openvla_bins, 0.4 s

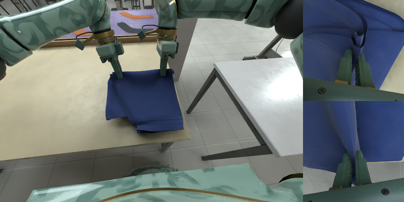R 48 -124 432, -2 75 66, -11 -65 75, 8. L -132 -111 424, 17 74 65, -6 -65 75, 8. Base. Head -6 57. Camera 419, 0 -54 -84

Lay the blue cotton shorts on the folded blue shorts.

126 123 149 114 128 126 10 127 123 148 115 131 128 11 128 128 128 128 128
